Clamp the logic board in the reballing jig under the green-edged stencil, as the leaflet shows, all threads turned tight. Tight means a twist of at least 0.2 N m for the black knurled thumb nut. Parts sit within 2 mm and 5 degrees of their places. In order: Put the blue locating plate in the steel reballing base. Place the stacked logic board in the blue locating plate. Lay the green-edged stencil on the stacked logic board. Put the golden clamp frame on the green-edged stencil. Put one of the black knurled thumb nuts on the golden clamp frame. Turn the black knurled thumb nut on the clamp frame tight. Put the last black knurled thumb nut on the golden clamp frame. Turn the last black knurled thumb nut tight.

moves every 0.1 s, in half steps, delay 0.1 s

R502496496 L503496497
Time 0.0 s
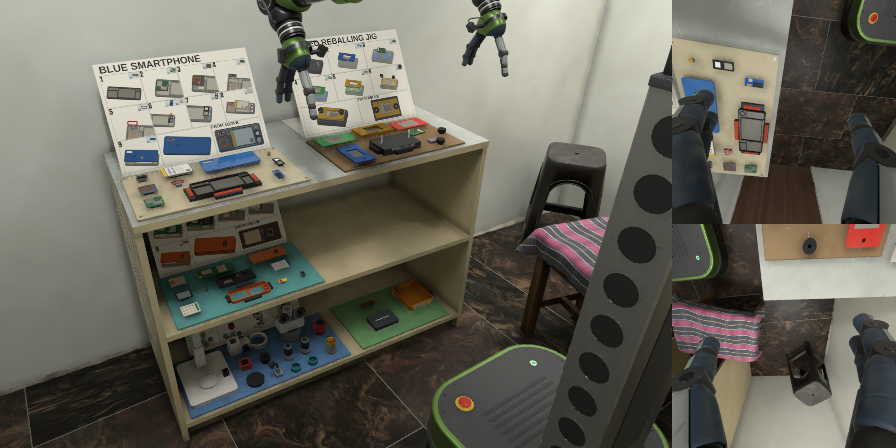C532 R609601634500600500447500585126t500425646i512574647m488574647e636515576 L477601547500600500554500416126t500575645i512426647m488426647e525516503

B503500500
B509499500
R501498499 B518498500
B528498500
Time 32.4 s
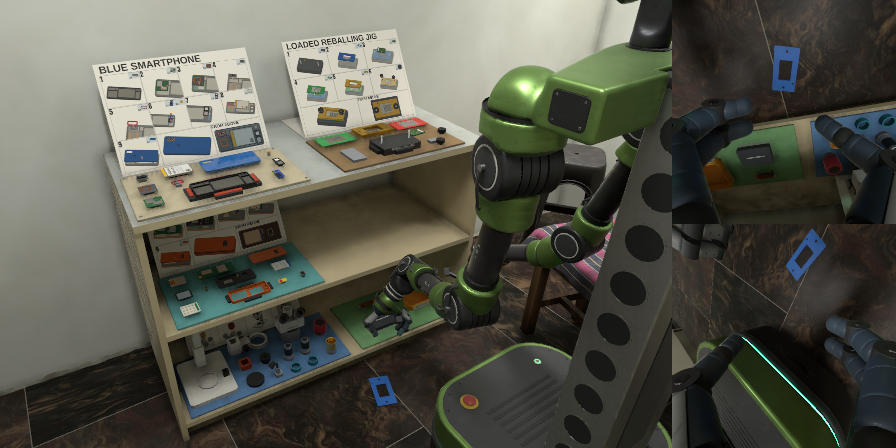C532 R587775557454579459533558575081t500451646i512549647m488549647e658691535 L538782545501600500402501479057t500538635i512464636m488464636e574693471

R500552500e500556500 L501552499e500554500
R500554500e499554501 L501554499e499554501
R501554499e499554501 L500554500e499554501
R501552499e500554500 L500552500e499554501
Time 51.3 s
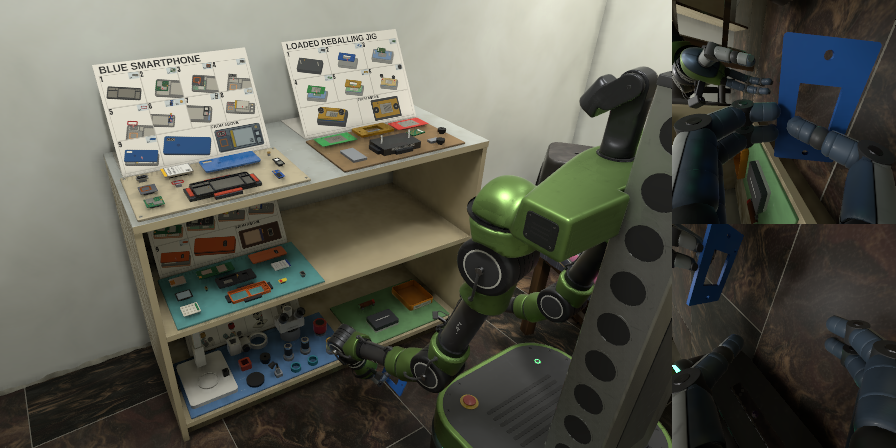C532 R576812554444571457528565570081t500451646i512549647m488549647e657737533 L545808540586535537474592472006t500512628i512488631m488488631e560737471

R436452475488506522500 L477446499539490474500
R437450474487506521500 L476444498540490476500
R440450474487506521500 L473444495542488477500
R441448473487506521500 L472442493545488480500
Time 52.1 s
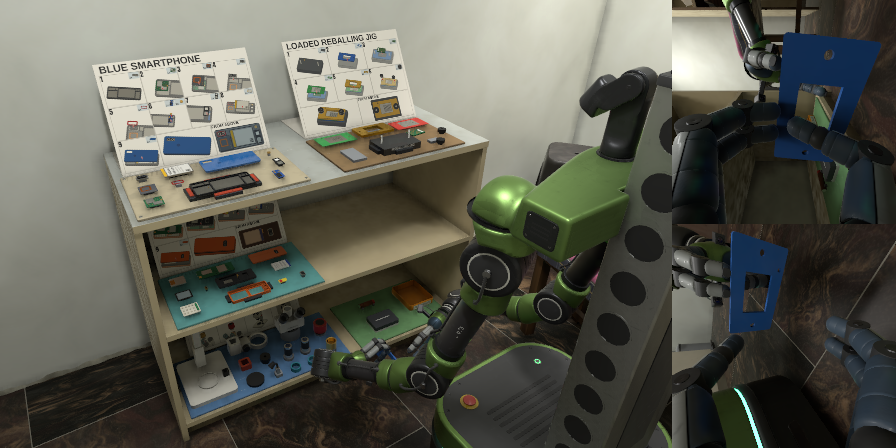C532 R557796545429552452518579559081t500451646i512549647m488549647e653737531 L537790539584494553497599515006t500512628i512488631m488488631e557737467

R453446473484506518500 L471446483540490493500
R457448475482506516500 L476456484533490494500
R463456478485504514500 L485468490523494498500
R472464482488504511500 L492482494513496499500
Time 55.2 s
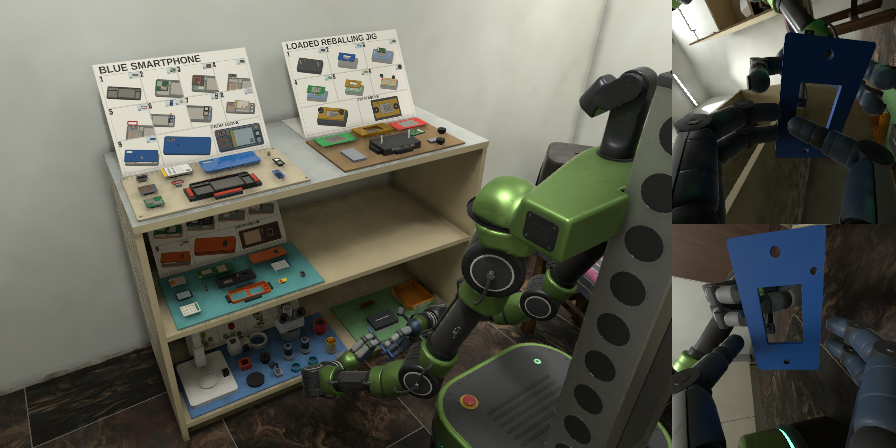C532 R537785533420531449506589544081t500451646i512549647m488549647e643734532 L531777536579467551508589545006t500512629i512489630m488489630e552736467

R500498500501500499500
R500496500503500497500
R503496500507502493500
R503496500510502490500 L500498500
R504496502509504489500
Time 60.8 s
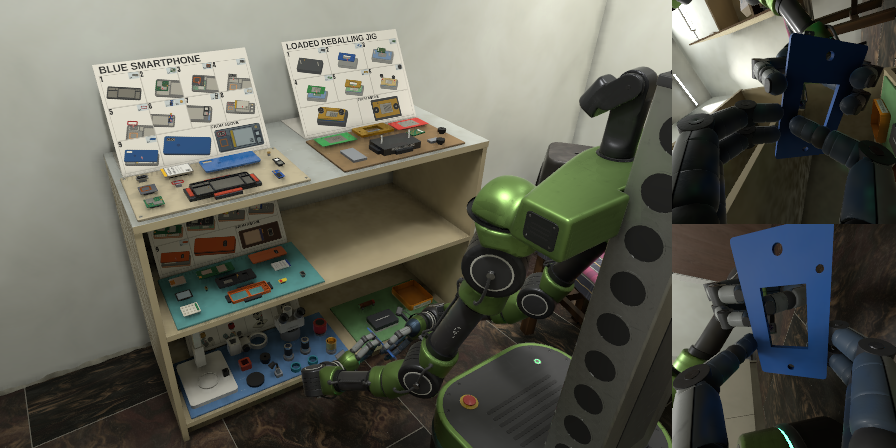C532 R537785533421530447505589544047t500467645i512530646m488531646e641733533 L531777536579467551508589546006t500514630i512491630m488490630e552736467

hold
Rt500504499
Rt500502500m500499500
Rt500499500i500501500m500501500
Rt500498500i500502500m500502500
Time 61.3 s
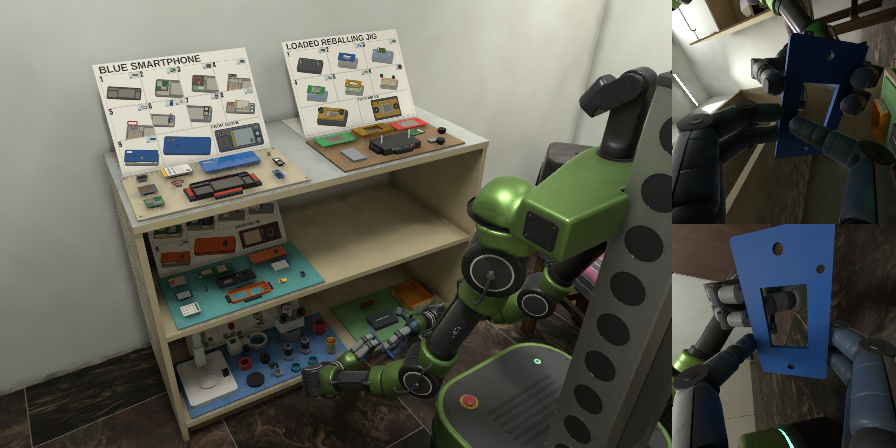C532 R537785533421530447505590544049t500465645i512531646m488531646e641733533 L531777536579466551508589546006t500513629i512490630m488490630e552736467

Rt500497500i500504500m500504500
Rt500497500i500505500m500505500
Rt500491500i500512500m500511500
Rt500491500i500513500
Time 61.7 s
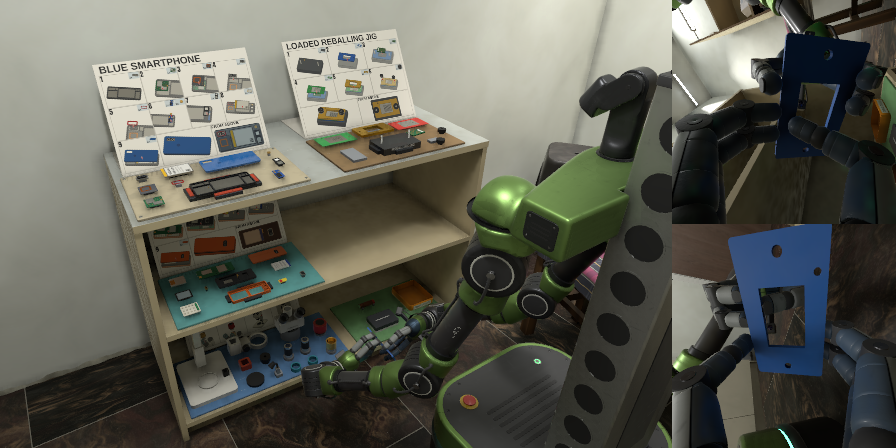C532 R537785533421530447505590544064t500458645i512539646m488539647e641733533 L531777536579467551508589546006t500512628i512488631m488488631e552736467

Rt500494500
Rt500499500i500503500
Ri500499500
Ri500498501 Lt500493496i500506497m500506497
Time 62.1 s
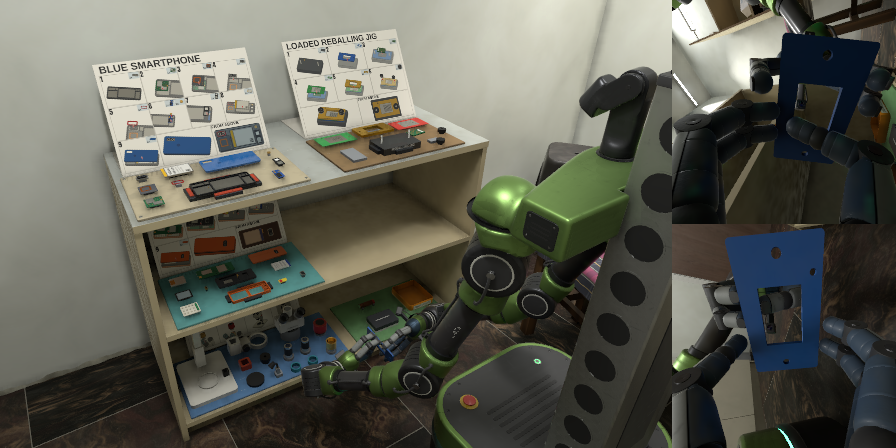C532 R537785533421531447505589544072t500455645i512544646m488543646e641733533 L530777536579467551508589545006t500511627i512488632m488488632e552736467

hold
R503498500
R504500502
hold
R504498502
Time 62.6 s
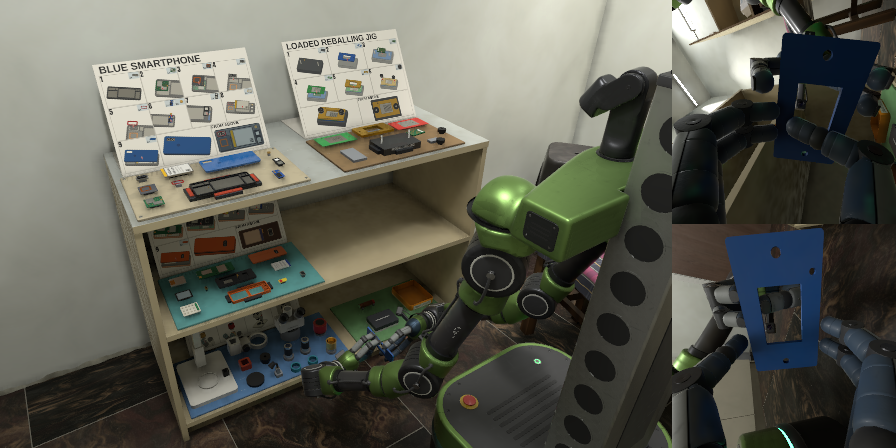C532 R537785533421531447505589544071t500455645i512544647m488543646e641733533 L530777536579467551508589545006t500511627i512488632m488488632e552736467

hold
hold
hold
R504500502501500499500
R506498503503502497500
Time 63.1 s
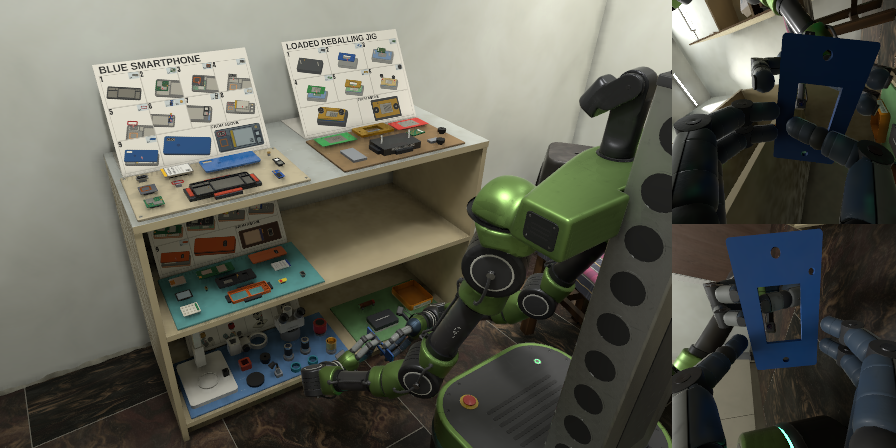C532 R537785533421531447505589545071t500455645i512544647m488543646e642733533 L530777536579467551508589545006t500511627i512488632m488488632e552736467

Lt500494497i500507496m500507496
hold
hold
R500498500501500499500
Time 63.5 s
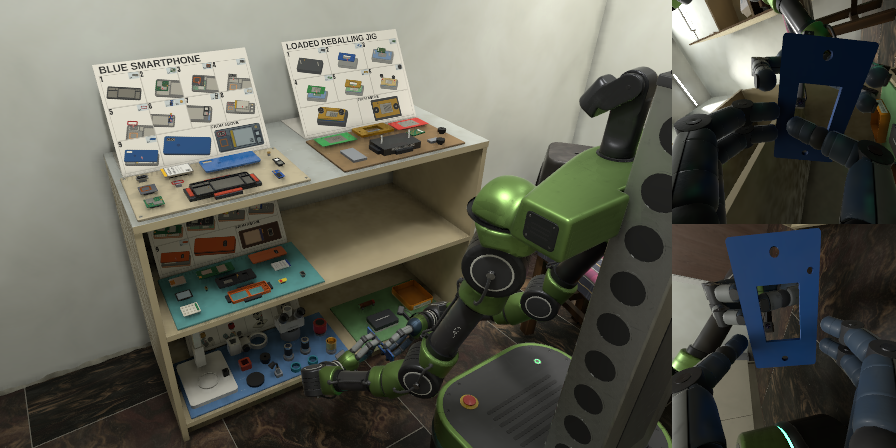C532 R538785534421532448507589545071t500455645i512544647m488543646e643734532 L530777536579467551508589545006t500511628i512488631m488488631e552736467

hold
hold
hold
Rt500504500i500496500m500496500
Rt500511500i500489500m500495500
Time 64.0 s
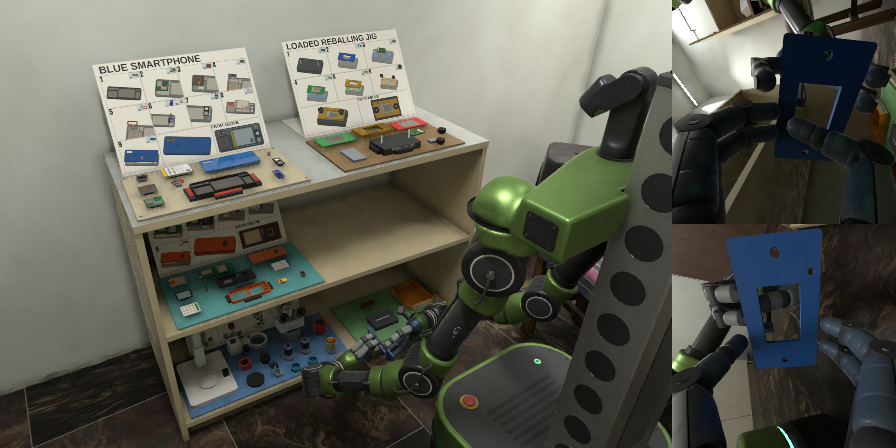C532 R538785534421533449507589546071t500455645i512543647m488543646e644734532 L530777536579467551508589545006t500511628i512488631m488488631e552736467

Ri500490500m500495500
Rt500499500i500499500m500495500
Rt500503499i500497499m500498500
Rt500509499i500493499m500494500
Rt500516497i500489498m500491499
Rt500516498i500488499m500489499
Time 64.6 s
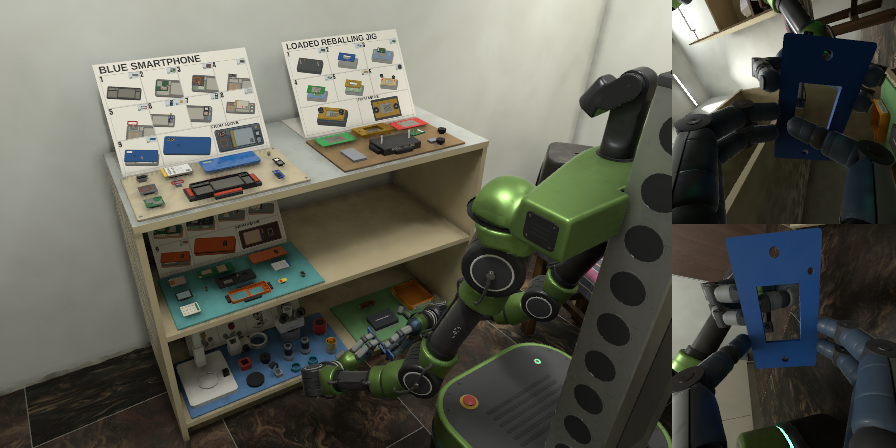C532 R538785534421533448507589546061t500461645i512539647m488539647e644734532 L531777536579467551508589545006t500512628i512488631m488488631e552736467

Rt500516497i500487498
hold
Rt500515498
Rm500488499
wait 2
Lt500497498i500503498m500503498
Lt500499500i500501500m500501500
Lt500502500i500498500m500498500
Lt500503500i500497500m500497500
Lt500505500i500495500m500495500
Lt500508501i500491500m500492500
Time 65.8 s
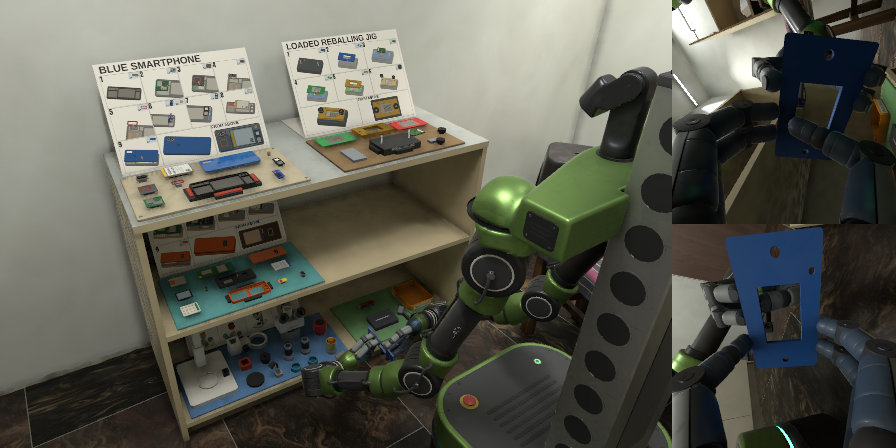C532 R538785534421533448507589546061t500461645i512539647m488539647e644734532 L530777536579467551508589546012t500515628i512486631m488486631e552736467

Lt500507501
hold
Li500499499
Lt500501500
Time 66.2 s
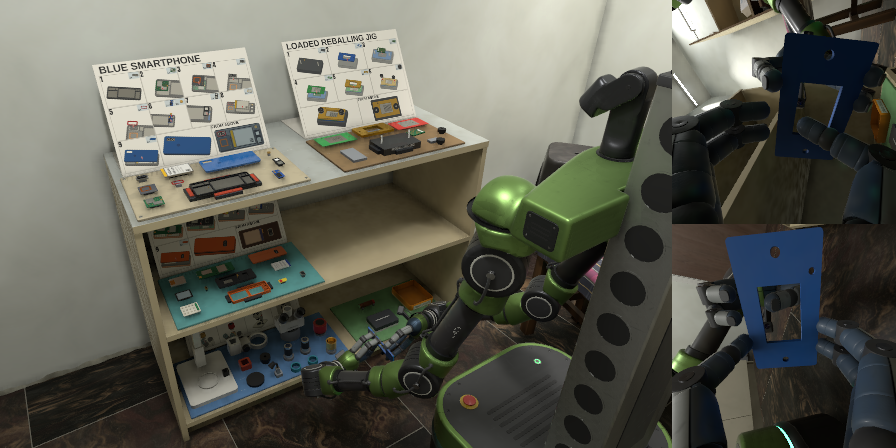C532 R538785534421533448507589546061t500461645i512539647m488539647e644734532 L530777536579467551508589545025t500522629i512479630m488479631e552736467

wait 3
L497500497
L492502494
L483506488
L476508484
L470508479
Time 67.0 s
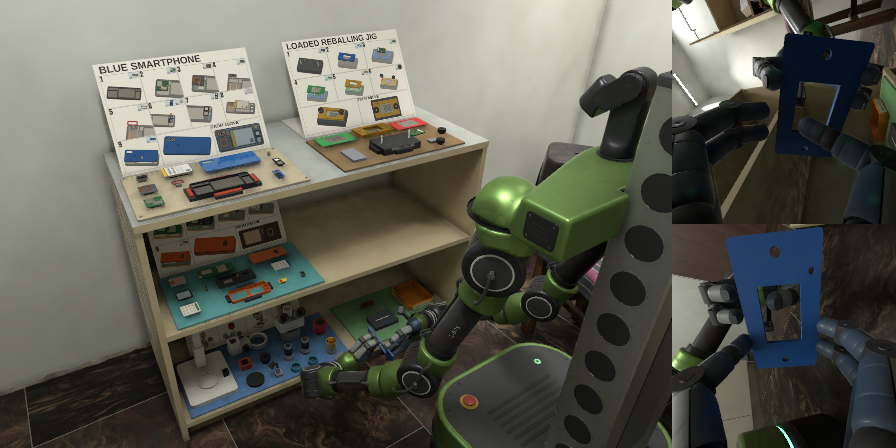C532 R538785534421533448507589546061t500461645i512539647m488539647e644734532 L529778535579467551508589545025t500522629i512479630m488479631e549735468

L467504479500500500500
L468500478
L474496484
L481496488
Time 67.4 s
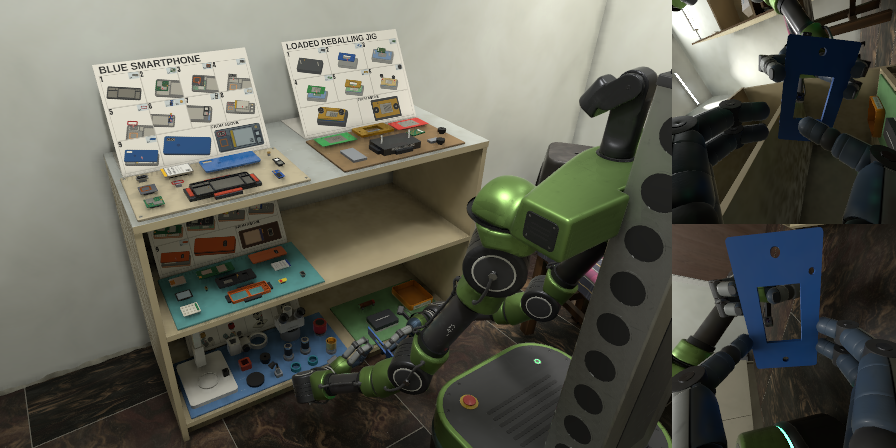C532 R538785534421533448507589546061t500461645i512539647m488539647e644734532 L524779531579466551508589545025t500522629i512479630m488479631e544733468

L489496494
hold
hold
hold
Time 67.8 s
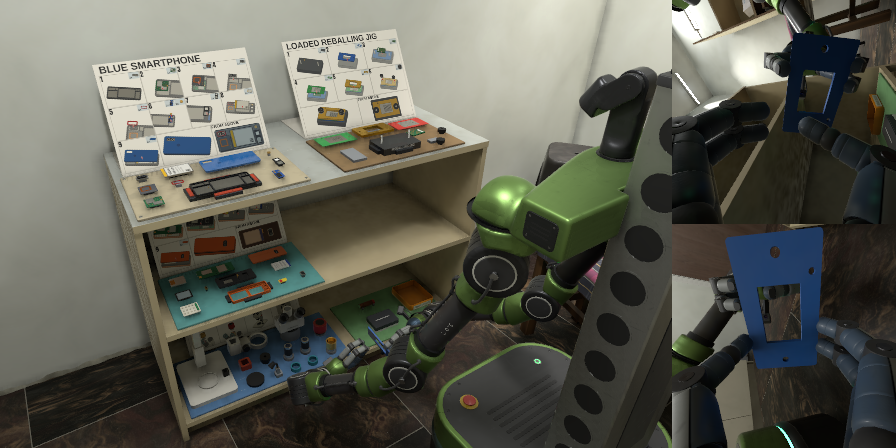C532 R538785534421533448507589546061t500461645i512539647m488539647e644734532 L522778530579466551508589546025t500522629i512479630m488479631e542732468

hold
R501494501 L501494499
R501488501e499490501 L501488499e500490500
R501480501e499480501 L501478499e499480501
R501470499e497468503 L500468500e496468501
R501462499e497460503 L500460500e496458501
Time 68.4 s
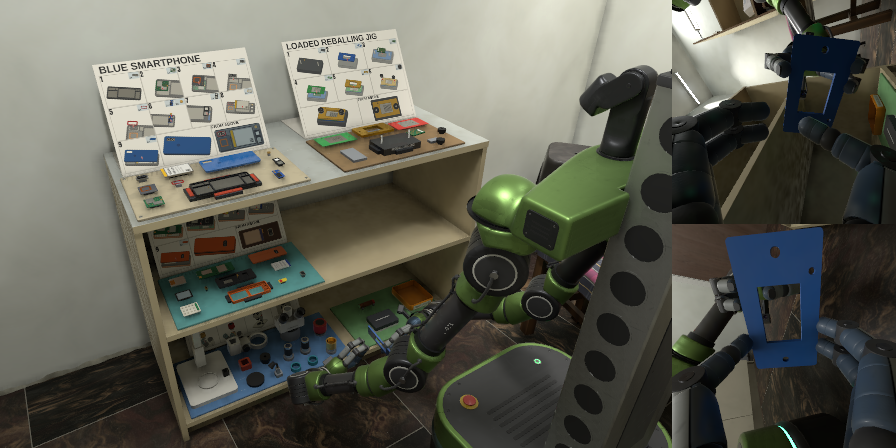C532 R538783534421533448507589546061t500461645i512539647m488539647e644732532 L522776530579466551508589546025t500522629i512479630m488479631e542730468

R501452499e499452501 L500452500e499452501
R500444500e501448499 L501444499e501448499
R500434500e504448496 L503436500e506448497
R500432500e506446497 L503432500e509448497
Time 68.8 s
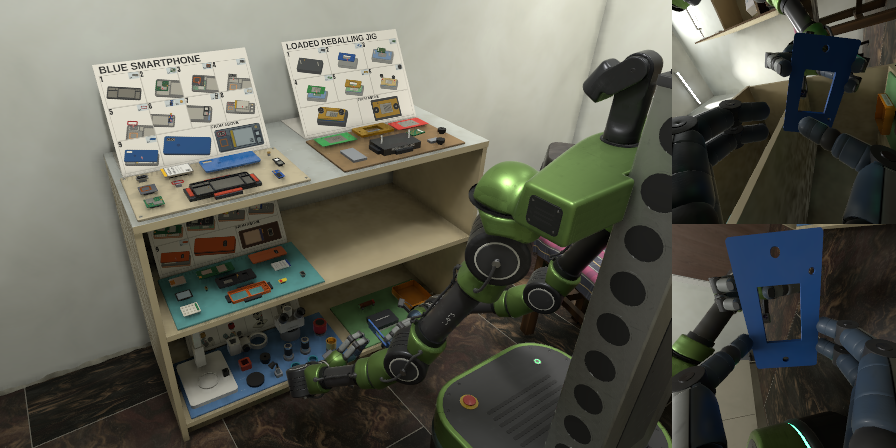C532 R538775534421533449507589546061t500461645i512539647m488539647e644724531 L521769530579467551508589545025t500522629i512479630m488479631e543722468

R501434499e503446497 L501434501e504446499
R501438499e503446497 L500436500e501444499
R501440499e500444500 L500440500e500444500
R500440500e500444500 L501442499e499444501
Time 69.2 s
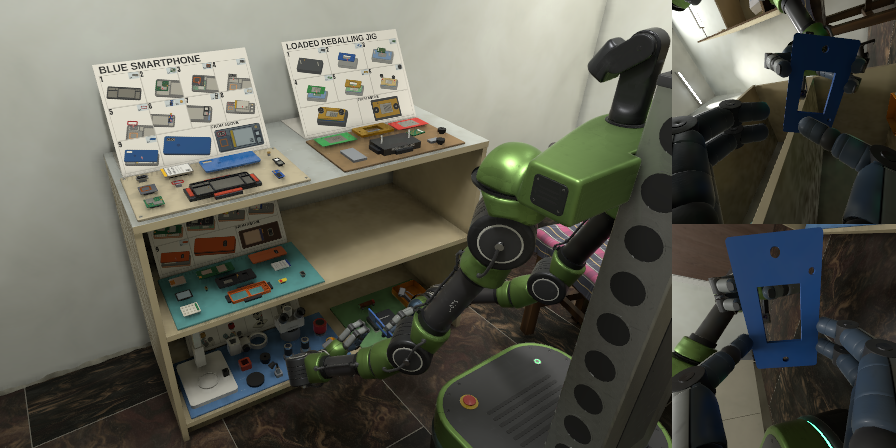C532 R538765534421533448507589546061t500461645i512539647m488539647e645715531 L522758530579467551508589545025t500522629i512479630m488479631e544713468

R500444500e497442503 L501444499e496442501
R501444501e497442503 L500444500e496442501
R501442501e499444501 L500442500e499444501
R501442501e499444501 L500442500e499444501
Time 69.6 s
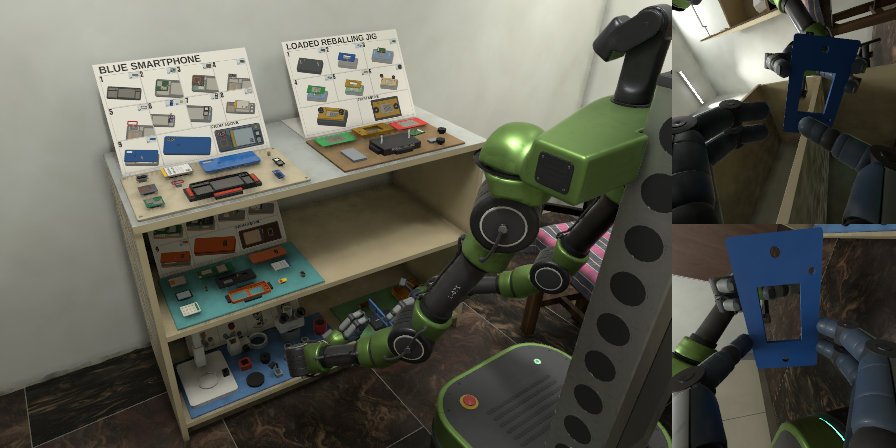C532 R538756534421533448507589546061t500461645i512539647m488539647e645706531 L522749530579466551508589545025t500522629i512479630m488479631e544704468

R501444499e499444501 L501444499e499444501
R501444499e499444501 L503442500e499444501
R501444499e499444501 L503444500e499444501
R500444500e499444501 L501444501e499444501
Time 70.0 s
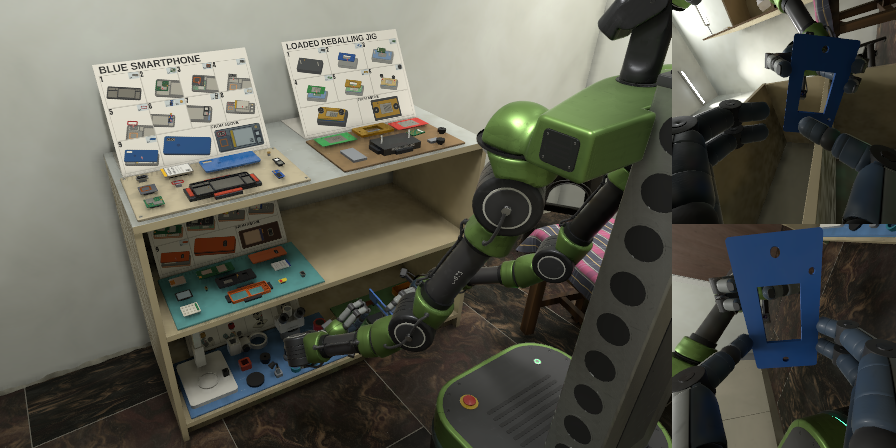C532 R538746534421533448507589546061t500461645i512539647m488539647e645697531 L522739530579467551508589545025t500522629i512479630m488479631e544695468

R500444500e499444501 L500446500e496444501
R500442500e500446500 L500442500e499446501
R501442499e500446500 L501442499e500446500
R503444500e499444501 L501442499e500444500
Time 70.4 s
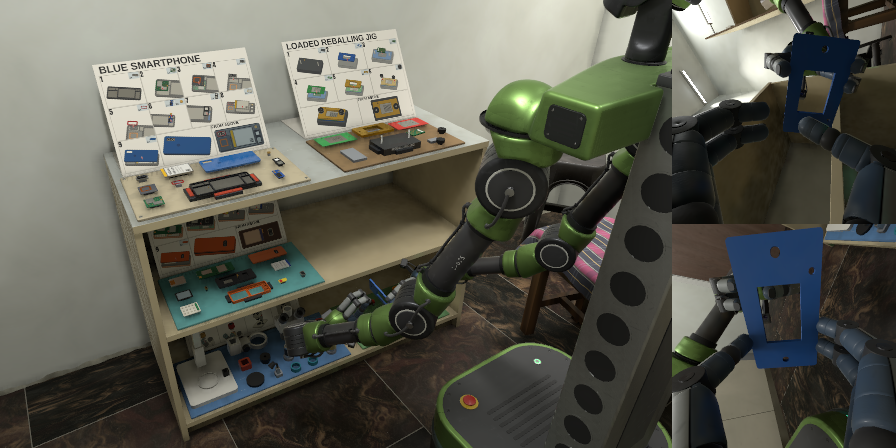C532 R538738534421533449507589546061t500461645i512539647m488539647e645688531 L521731530579467551508589545025t500522629i512479630m488479631e544686468

R503442500e499444501 L501442499e499444501
R503444500e497444503 L501444499e496442501
R501442499e499444501 L503442500e499444501
R501446499e497442503 L503444500e496442501
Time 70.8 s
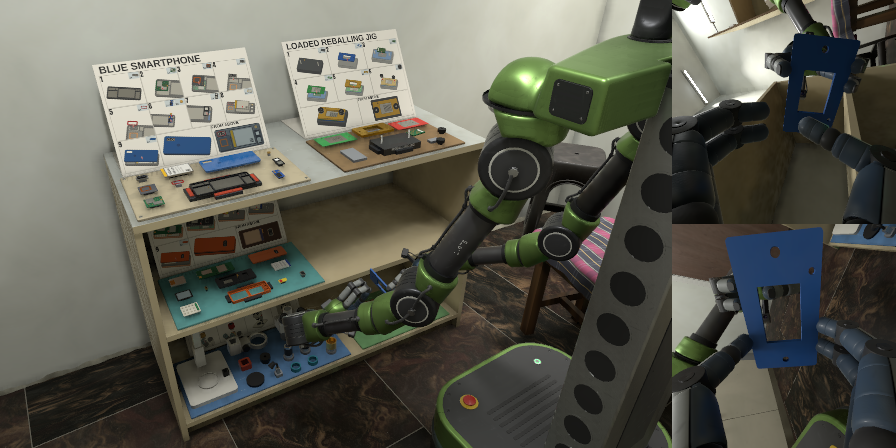C532 R538728534421533448507589546061t500461645i512539647m488539647e645679531 L521721530579466551508589545025t500522629i512479630m488479631e544677468

R500444500e497442503 L503444500e496442501
R500444500e497442503 L500444500e496442501
R500442500e499444501 L500444500e496444501
R501442499e500446500 L500442500e500446500
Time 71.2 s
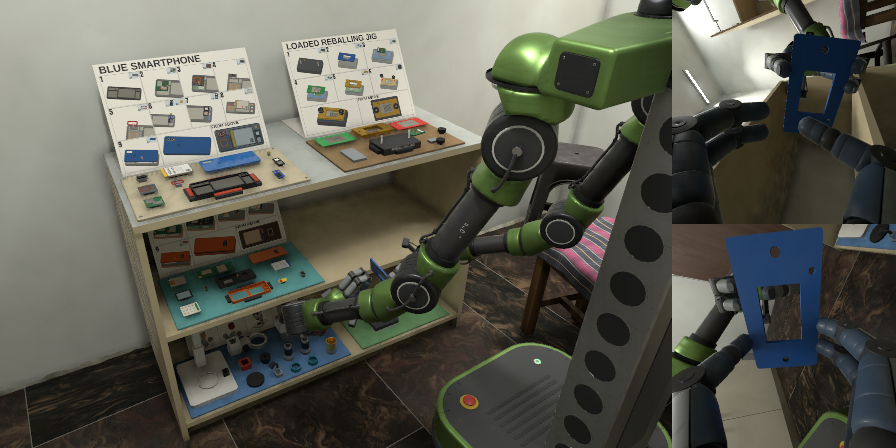C532 R538720534421533449507589546061t500461645i512539647m488539647e645670531 L522713530579466551508589545025t500522629i512479630m488479631e544668468

R503444500e500446500 L501444499e500446500
R503444500e499446501 L503444500e500446500
R503446500e497444503 L503444500e499444501
R501444499e499444501 L503442500e499444501
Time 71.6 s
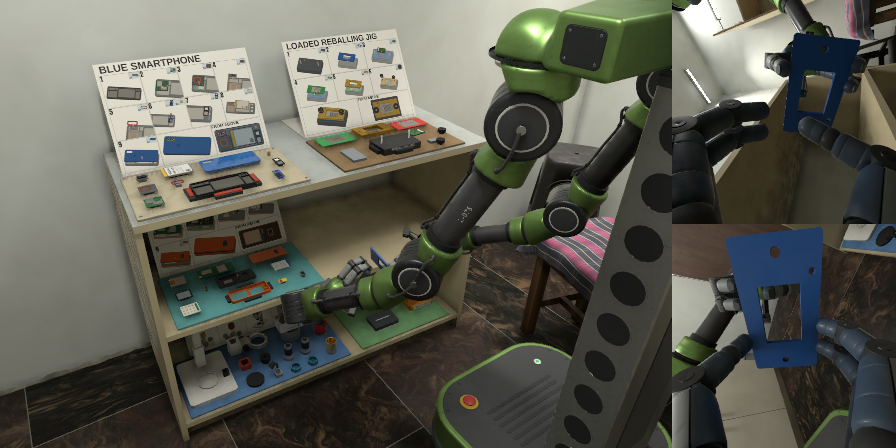C532 R538710534421533448507589546061t500461645i512539647m488539647e645661531 L521703530579467551508589545025t500522629i512479630m488479631e544659468

R501442499m500488497e499444501 L501442499e497444500
R501444499e497444503 L501444499e496442501
R501448499e493442504 L501450499e491440503
R501456501e488440508 L501456499e486438505
